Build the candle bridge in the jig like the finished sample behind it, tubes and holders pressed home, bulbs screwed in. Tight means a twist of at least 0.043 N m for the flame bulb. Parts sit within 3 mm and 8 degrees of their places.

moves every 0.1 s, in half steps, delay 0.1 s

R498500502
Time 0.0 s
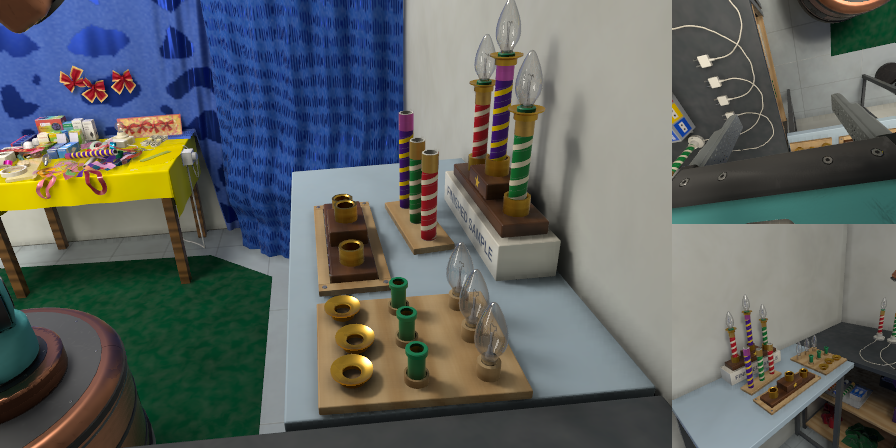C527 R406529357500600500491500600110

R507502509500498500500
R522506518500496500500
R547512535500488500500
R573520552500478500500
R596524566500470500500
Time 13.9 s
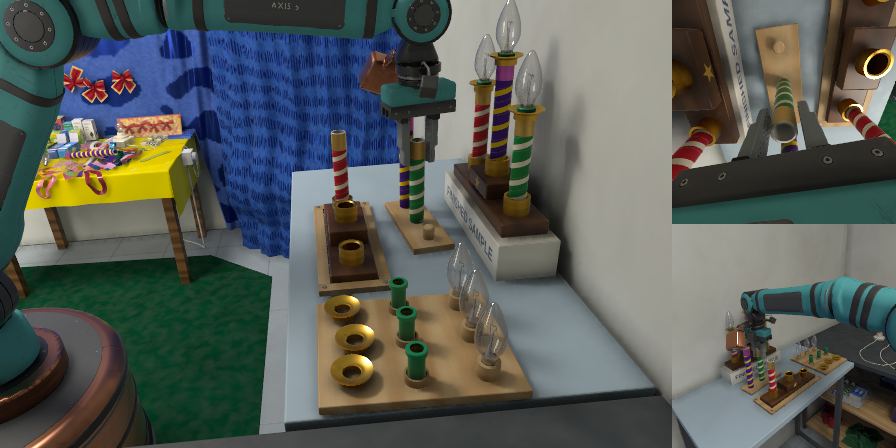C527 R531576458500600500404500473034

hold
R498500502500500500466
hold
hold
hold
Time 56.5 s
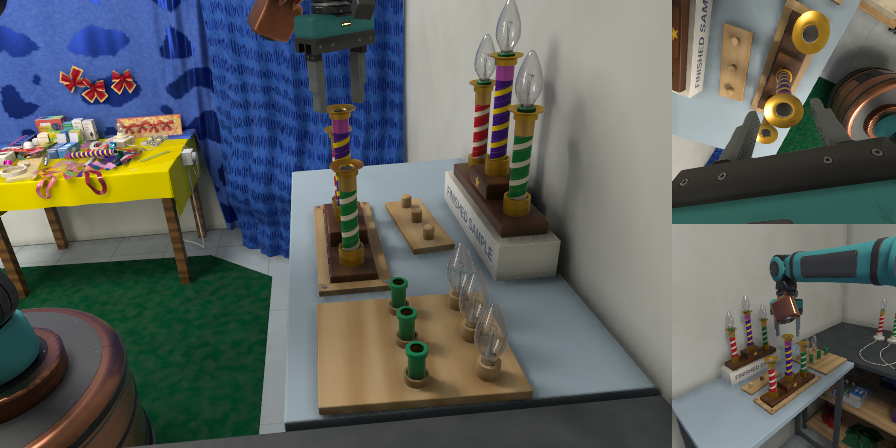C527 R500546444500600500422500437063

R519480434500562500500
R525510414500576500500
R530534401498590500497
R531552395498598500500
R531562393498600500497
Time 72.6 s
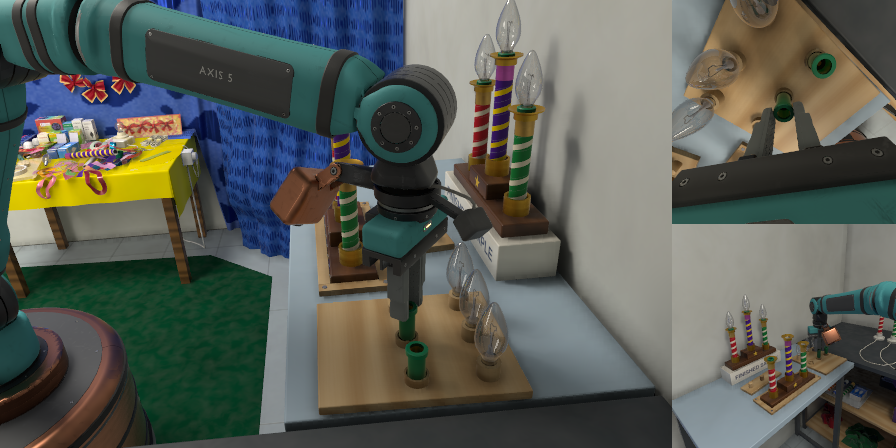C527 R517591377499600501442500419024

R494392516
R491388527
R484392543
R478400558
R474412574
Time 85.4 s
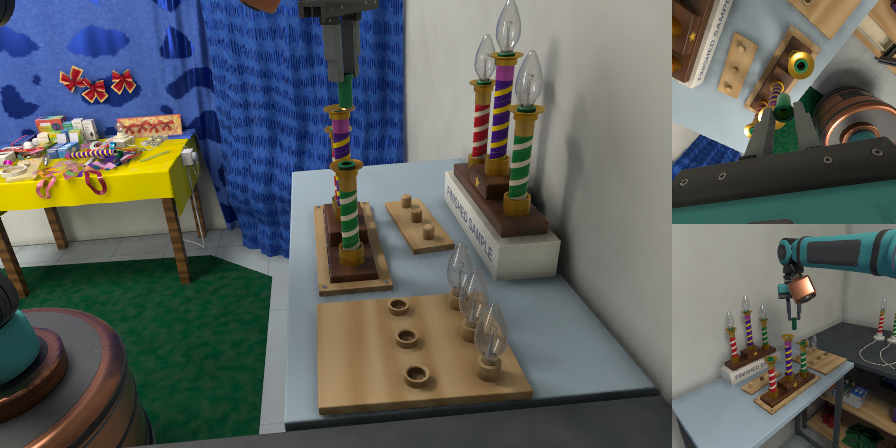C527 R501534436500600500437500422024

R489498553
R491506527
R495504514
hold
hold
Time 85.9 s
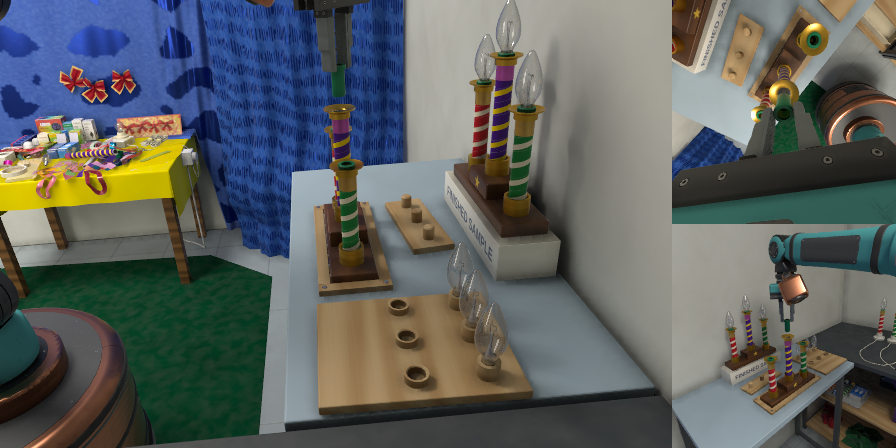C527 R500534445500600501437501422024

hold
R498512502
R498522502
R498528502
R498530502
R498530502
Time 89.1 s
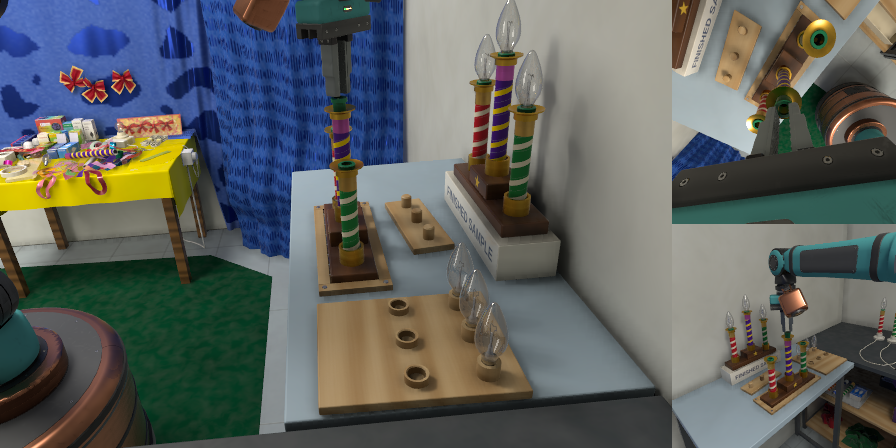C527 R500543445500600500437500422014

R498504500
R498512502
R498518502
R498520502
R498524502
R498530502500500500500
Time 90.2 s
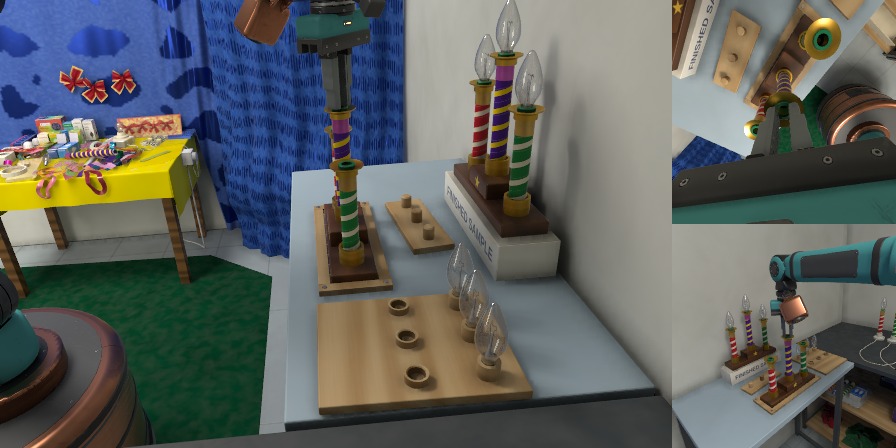C527 R500547445501600500437500422014

hold
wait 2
R498518502
R498502502
R498488500
R500476498
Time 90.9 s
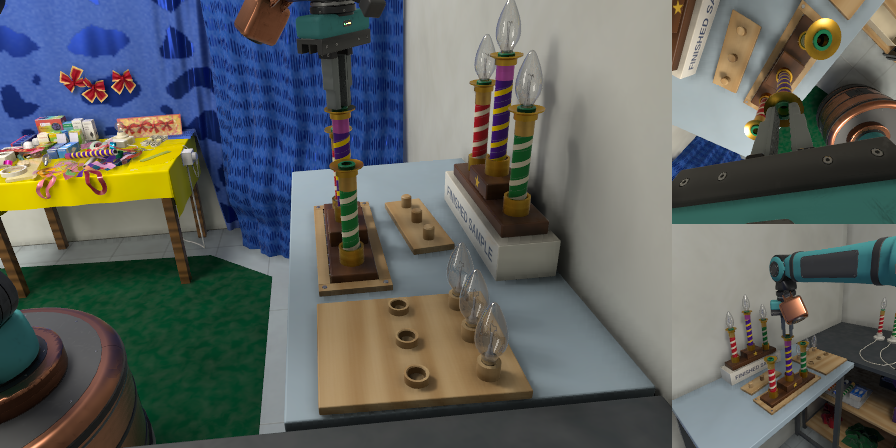C527 R500547445500600500437500422014

R510474483500504500500
R524486466500510500500
R542510440500518500500
R554530421500526500500
R562544410500532500500
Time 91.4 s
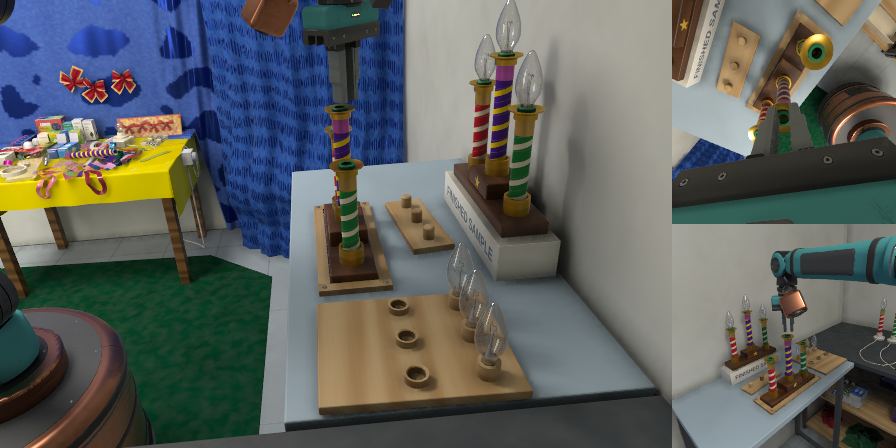C527 R503545440500600500434500425014

R566552406500534500536
R568556404500536500500
R568556404498538498500
R566558402498540498500
R566558404498540498500
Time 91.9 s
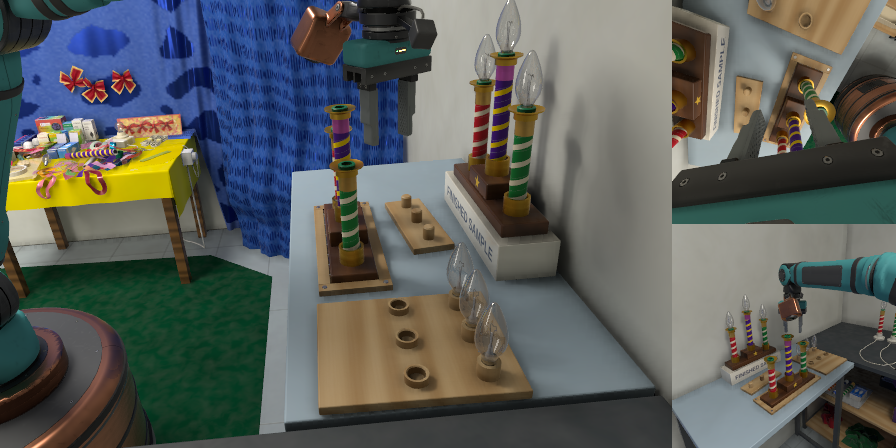C527 R518555420499600501417500444050

R566562404500538500500
R564566408500536500500
R557574417500534500500
R547578430498530498500
R533572453498522498500
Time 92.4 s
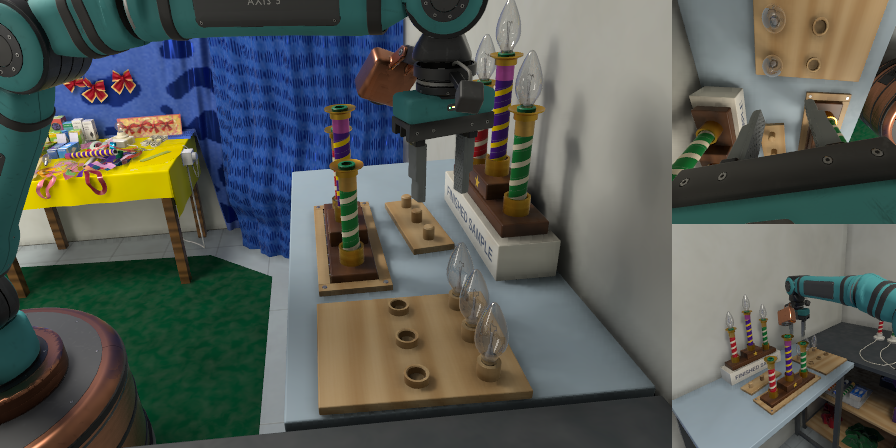C527 R531568400499600501405500468050

R519560474498514498500
R505538490
hold
R498504500
R498500502500500500500
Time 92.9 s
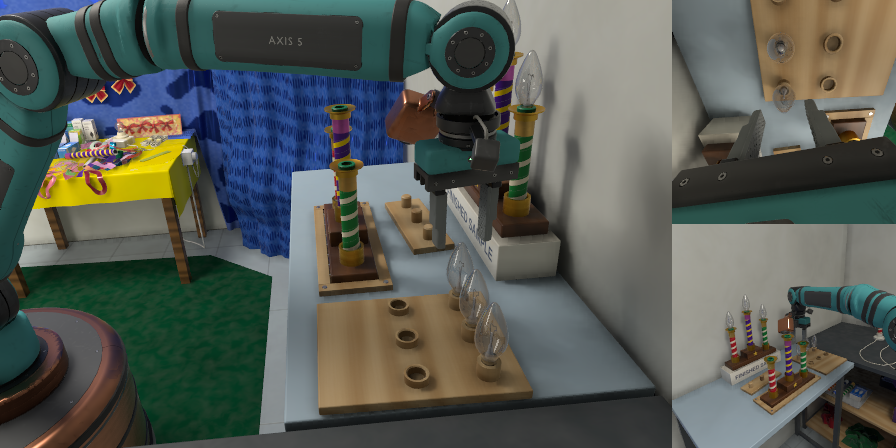C527 R536580394500600500402500479050

hold
R498500502
R498508502
R498522502
R500540502
R500558502
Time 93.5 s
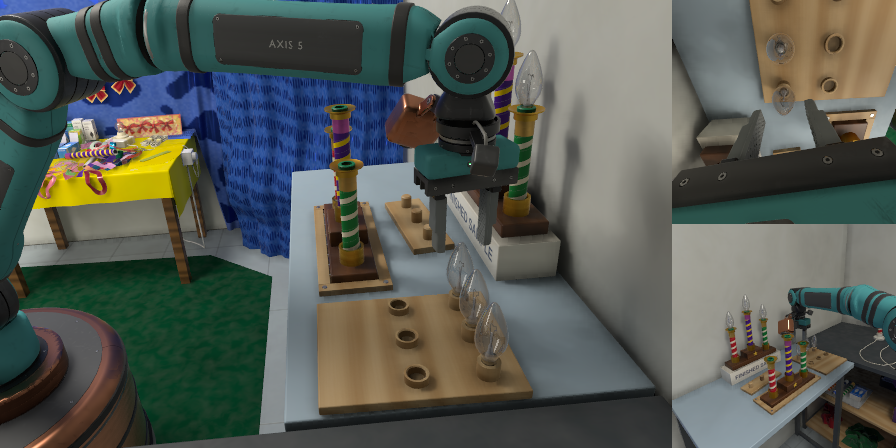C527 R536582394500600500402500479050

R498564502500500500497
R498560502
R498544502500500500497
R498530502
R498516502
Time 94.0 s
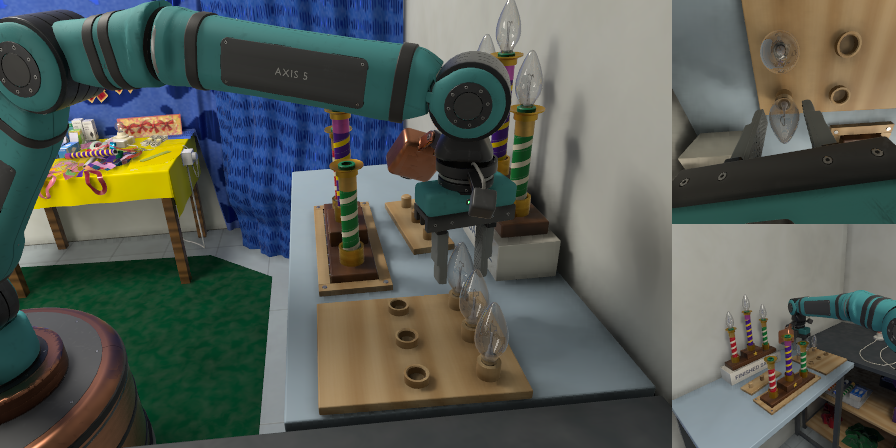C527 R536593394500600500402500479044

R498508502
hold
R498502502500500500497
R498500502
R498500502500500500497
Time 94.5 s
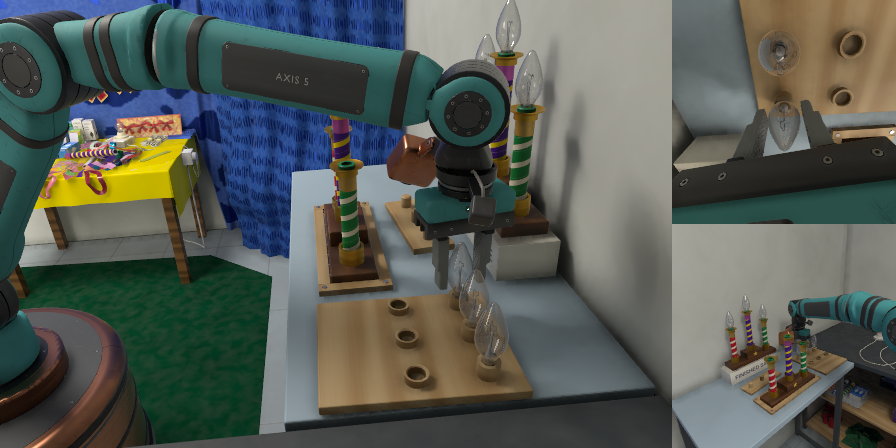C527 R536595394500600500402500479041

hold
R498500502500500500497
hold
R498500502500500500497
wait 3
R498482502
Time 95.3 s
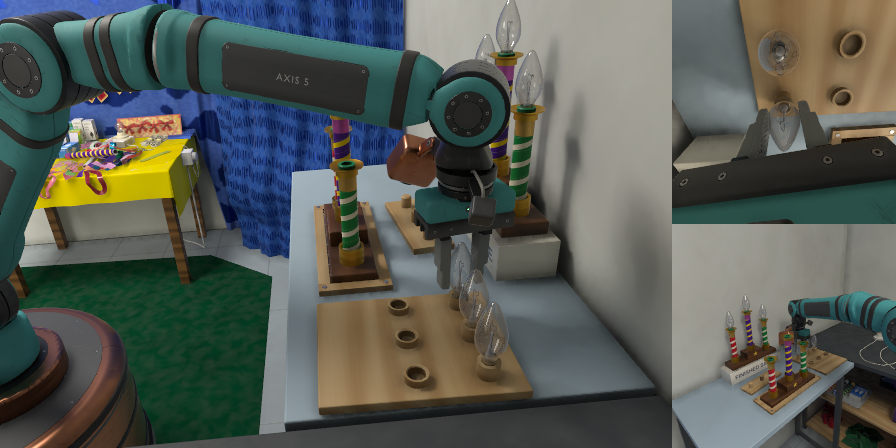C527 R536595394500600501402500479035

R498464502
R499442506
R499432514
R502430540
R503434569
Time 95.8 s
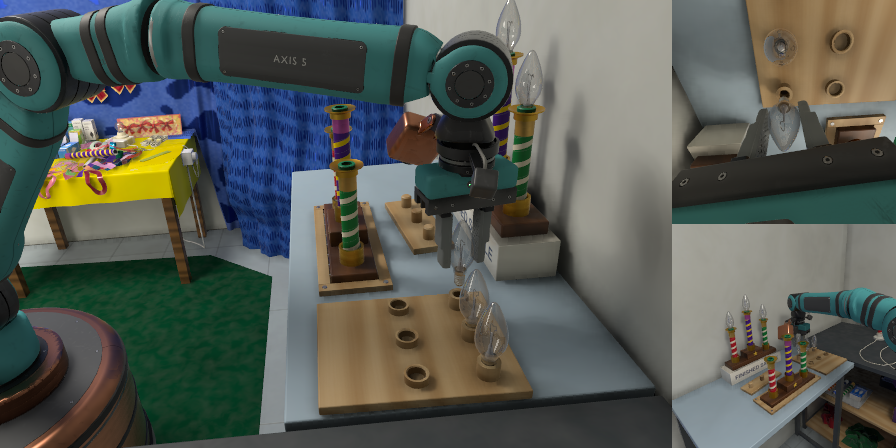C527 R536586395500600501402500479035

R504440597
R506444615
R505448623
R505452627
R497454626500492500500
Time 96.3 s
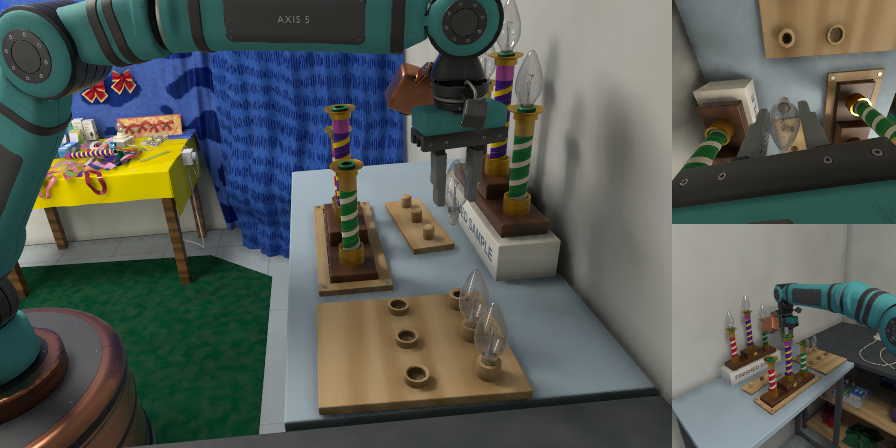C527 R538573416500600500402500479035

R487452623500484500500
R472448620500476500500
R458446614500472498500
R439448606500470500500
R424448597500468500500
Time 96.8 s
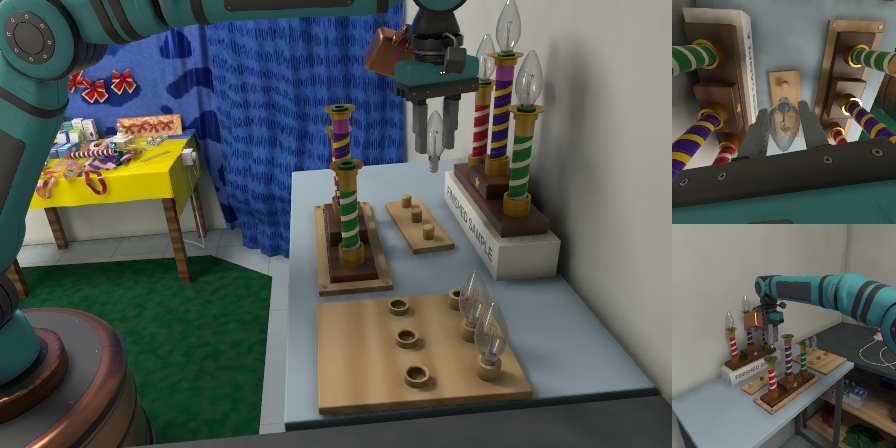C527 R533563440500600500406500466035

R409450587500466500500
R400452576500466500500
R394454572502466500500
R393456567502468500500
R399460566502472500500
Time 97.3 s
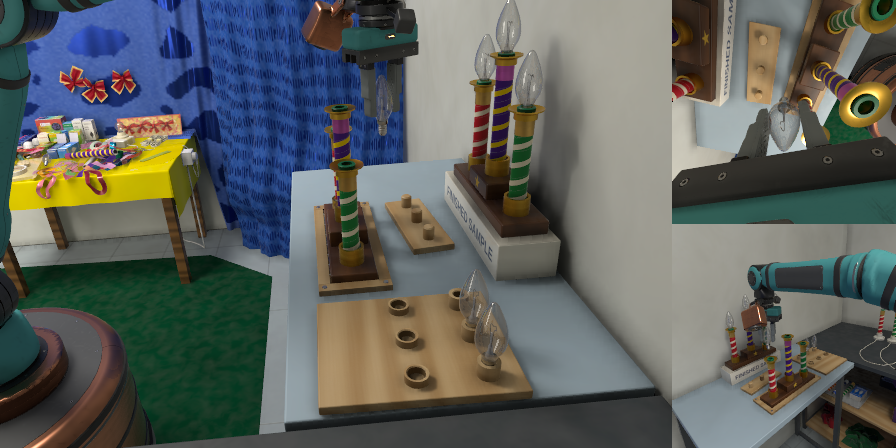C527 R514553457500600500417500444035

R407468559500476500500
R429484545500484502500
R453500527
R476506514500496502500
hold
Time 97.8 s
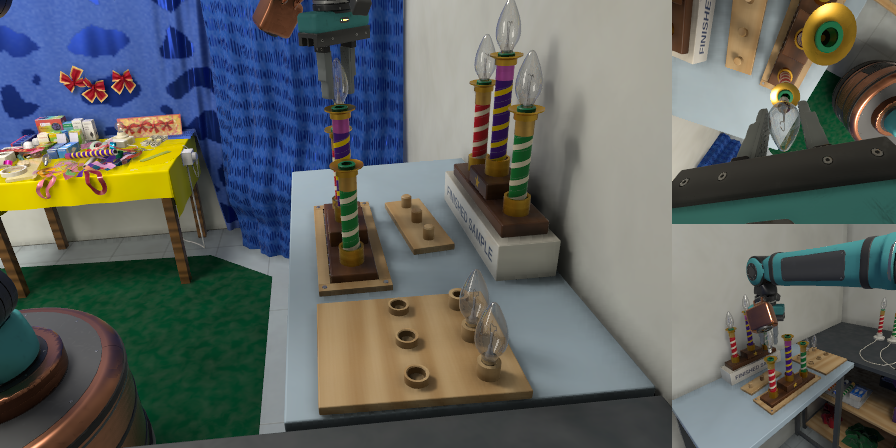C527 R499549467500600500426500433035

hold
R496500504
hold
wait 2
R498510502
R498520502
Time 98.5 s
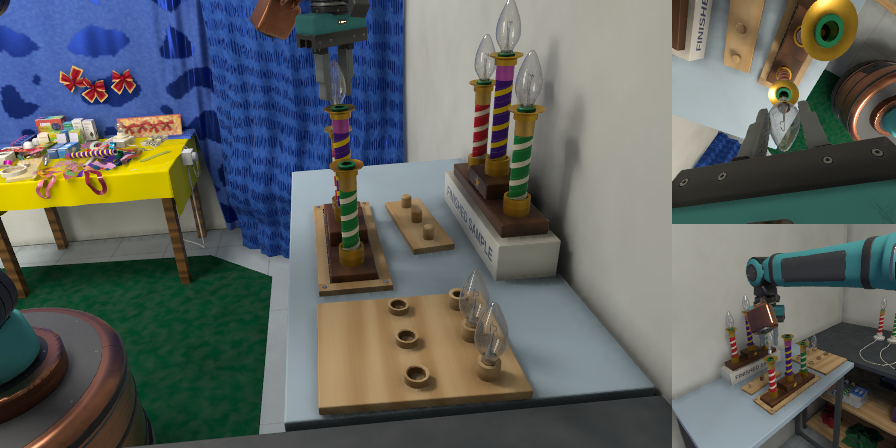C527 R498549467500600500426500433035

R498526504
R498526504
R498526502
R498528502
R498528502
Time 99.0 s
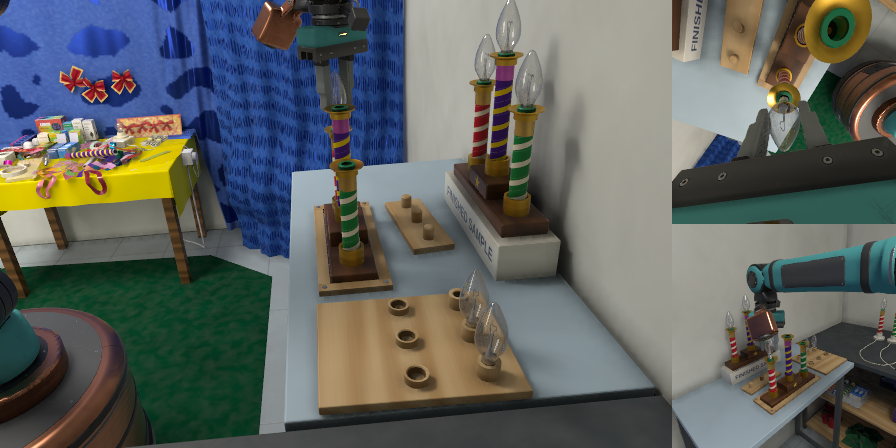C527 R498554468500600500426500433035

R498524502
hold
hold
hold
R498506502500530500500
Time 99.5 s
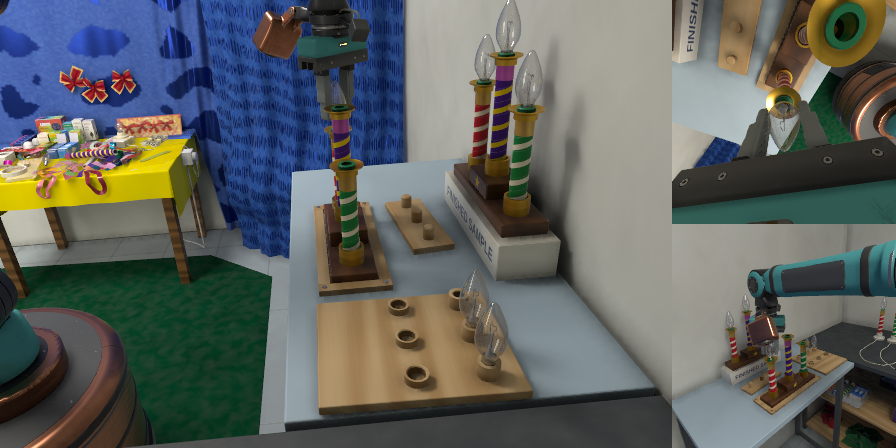C527 R498557467500600500426500433035

R498506502500560500500
R498506502500596500500
R498504502500618500500
R498504502500630500500
R498504502500636500500
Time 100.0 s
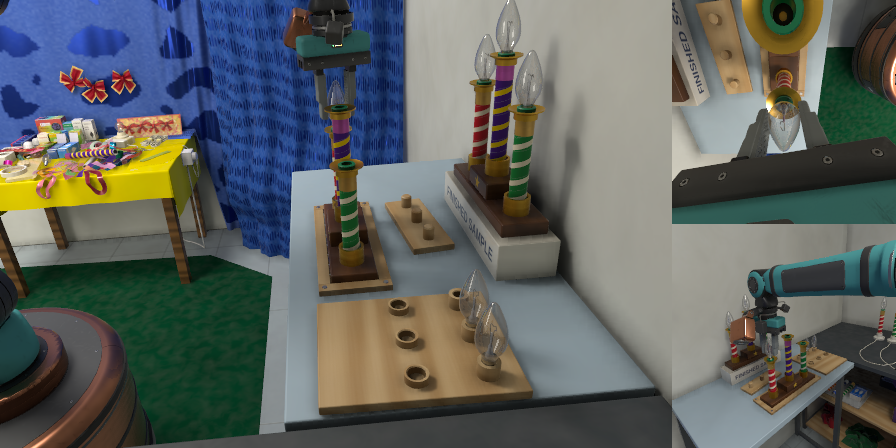C527 R498557467500600500402500481035

R498504502500638500500
R498504502500638500500
R498504502500638500500
R498504502500638500500
R498504502500638500500
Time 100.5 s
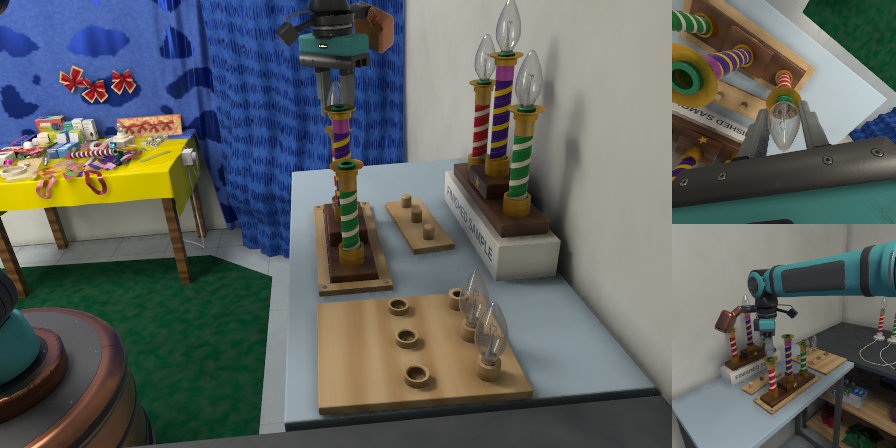C527 R498557467500600500430500572035

R498504504500636500500
R498504504500636500500
R498504504498638500500
R498502502500638500500
R498502502500638500500
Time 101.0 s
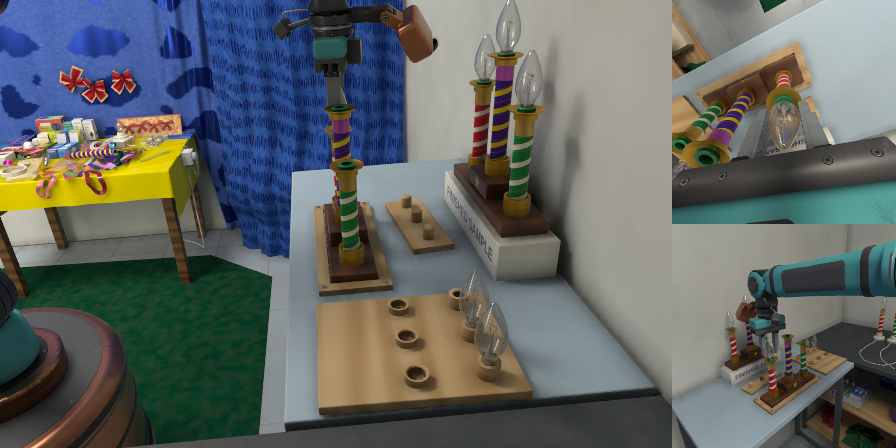C527 R498557467500600500522500598035

R498502502500638500500
R498502504500636500500
R498502504500636500500
R498502502500636500500
R498502502500636500500
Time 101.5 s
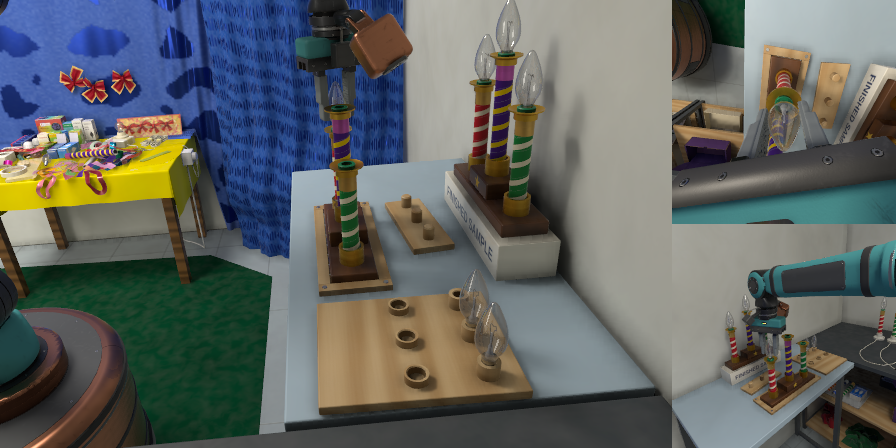C527 R498558467500600500594500535035

R498502502500636500500
R498502502500636500500
R500502502500636502500
R500502502500636502500
R498502502500632502500
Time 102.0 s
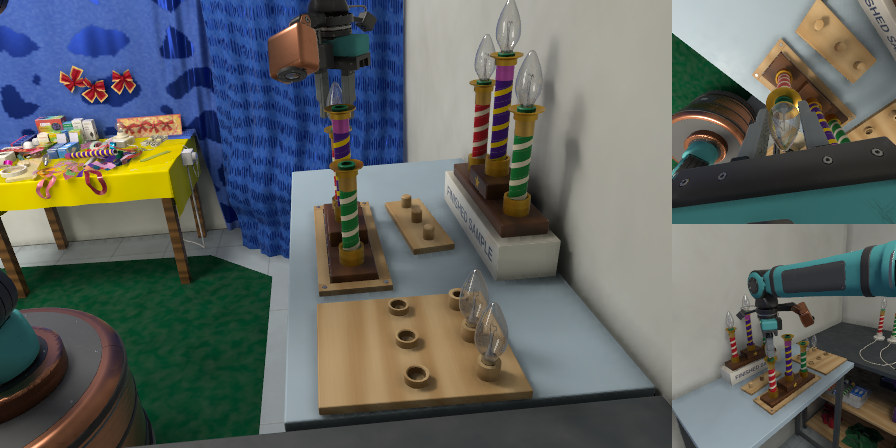C527 R498558467500600500581500441035

R498500502500614500500
R498500502500590500500
R498500504500556500500
hold
hold
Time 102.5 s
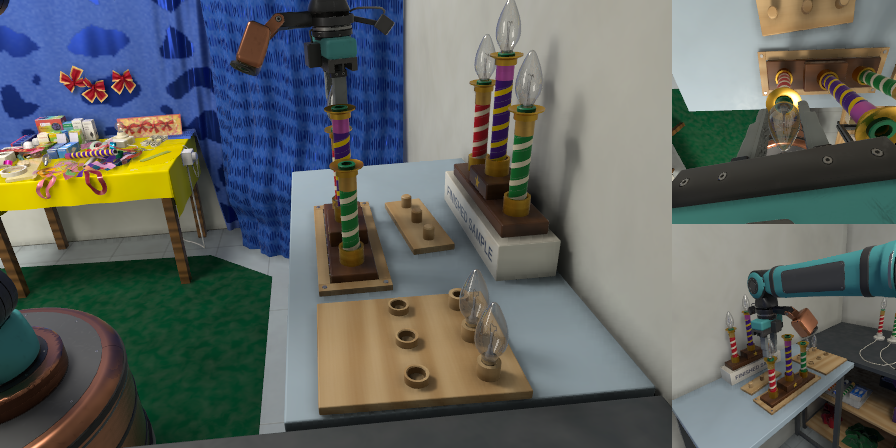C527 R498558467500600500524500403035

R498500502
hold
hold
R498500502500500500506
hold
hold
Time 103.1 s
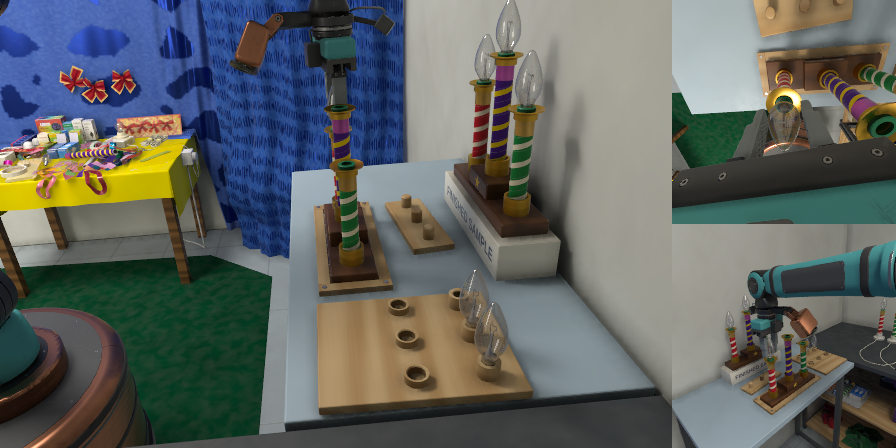C527 R498558467500600500523500403041

hold
R498500502500484500500
R498500502500456500500
R498500502500424500500
R498502502500396500500
R498502502500378500500
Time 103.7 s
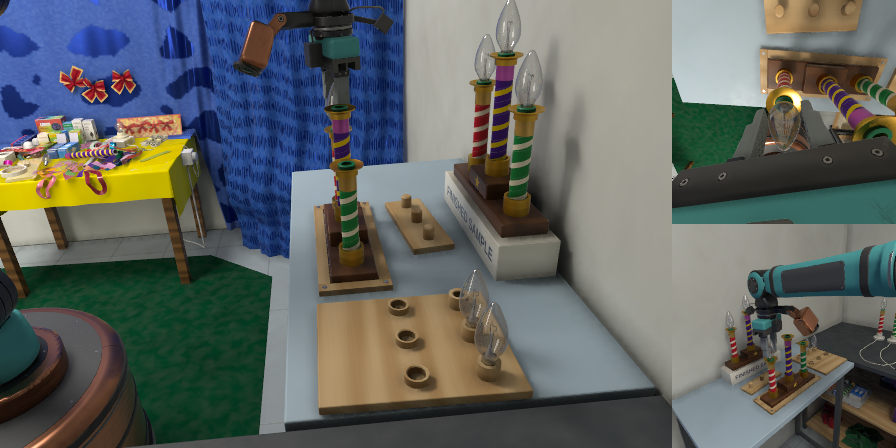C527 R498558467500600500542500409041

R498502502500368500500
R498500502500366498500
R498500504500366498500
R498500504500366498500
R498500502500366498500
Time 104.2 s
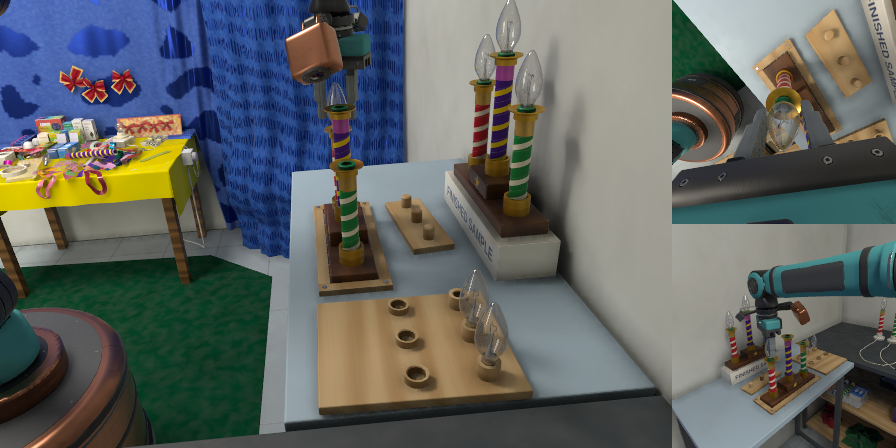C527 R498558467499600500598501479041

R498500502500364498500
R498500502500364498500
R498500502500366500500
R498500502500366500500
R498500502500366500500
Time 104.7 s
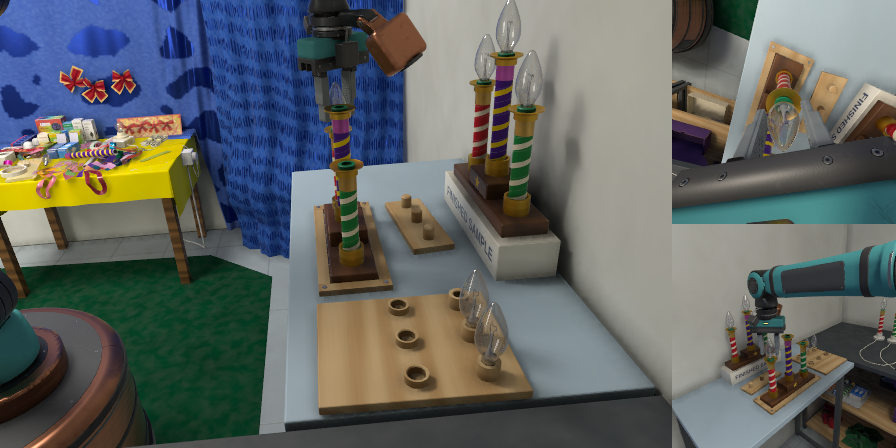C527 R498558468500600500572500570041

R498500502500366498500
R498500502500366498500
R498502502500366498500
R498502502500364500500
R498500502500364500500
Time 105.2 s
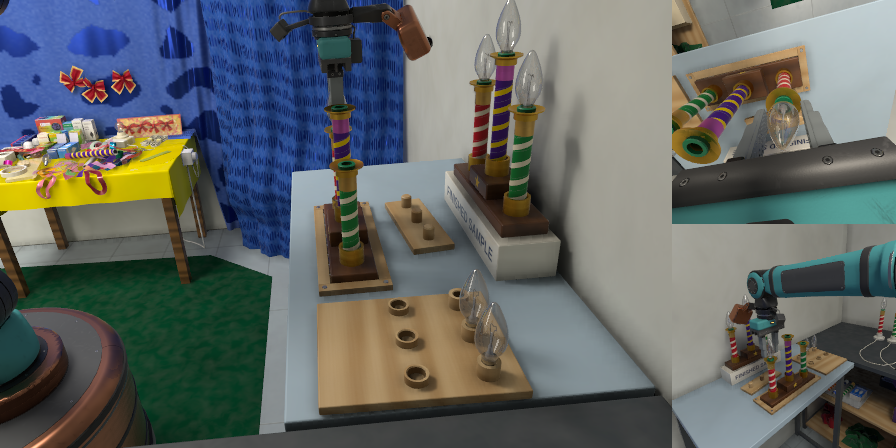C527 R498558468500600500483500598041

R498500502502366500500
R498500502502366500500
R498500502500366500500
R500500502500366500500
R498500502500366500500
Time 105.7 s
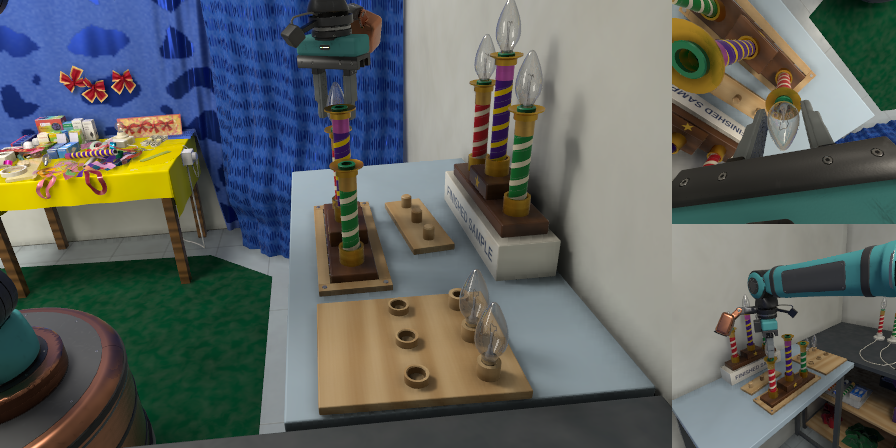C527 R498558468500600500408500540041

R498500502500366502500
R498502502500364502500
R498500502500364500500
R498502502500366500500
R498500502500366500500
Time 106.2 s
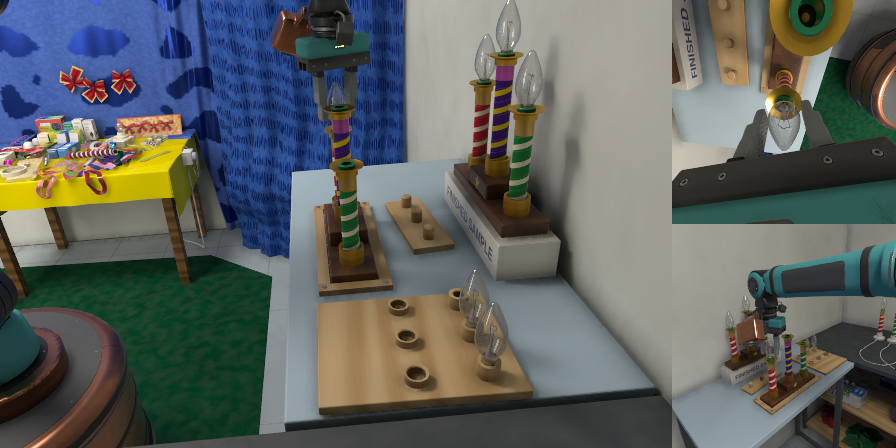C527 R498558468500600500416500446041

R498500502500378500500
R500500502498398500500
R498500502498428500500
R498500504498460500500
hold
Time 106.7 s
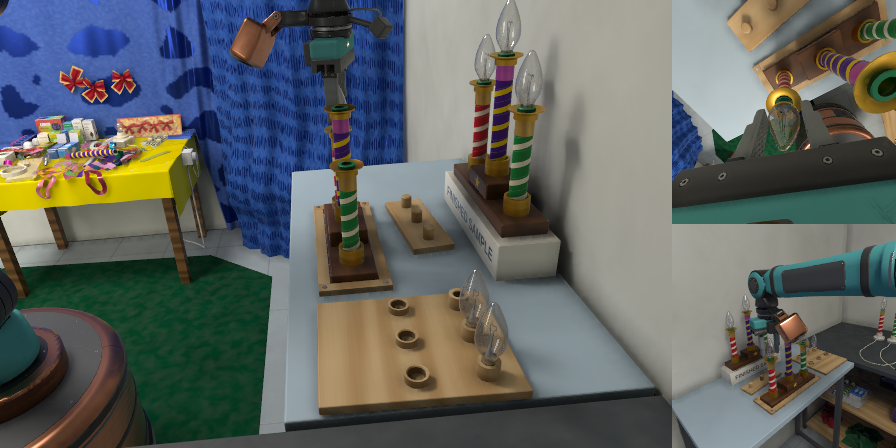C527 R498558467500600500482500402041

hold
R498502502500500500497
hold
hold
R498500502500500500497
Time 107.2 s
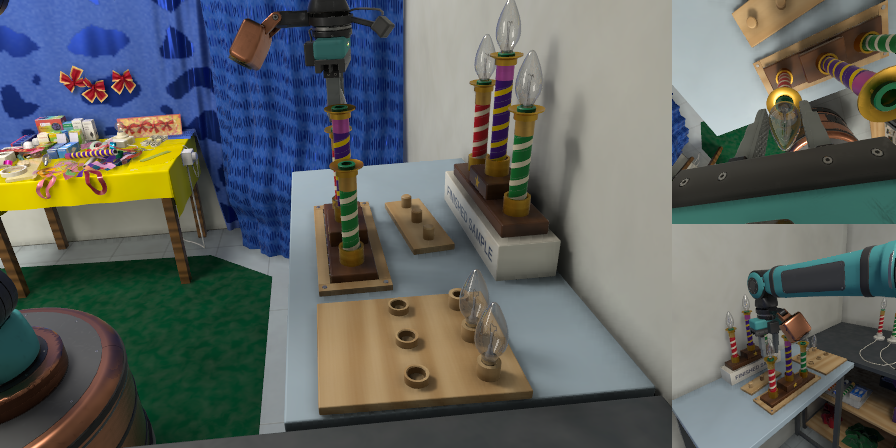C527 R498558468500600500489500401038

hold
R498500502500500500497
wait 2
R498500502500508500500
R498502502500524500500
R498504502500554500500
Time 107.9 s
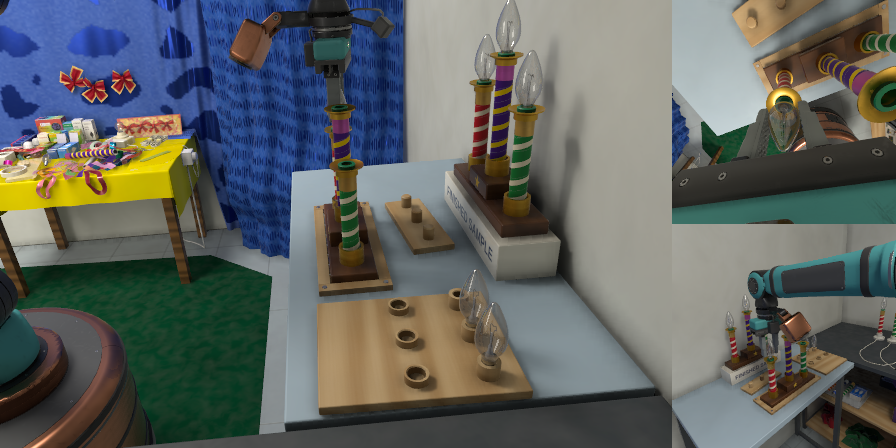C527 R498558468500600500489500401035

R498504502500588500500
R498504502500616500500
R498504502500632500500
R498504502500638500500
R498504502500638500500
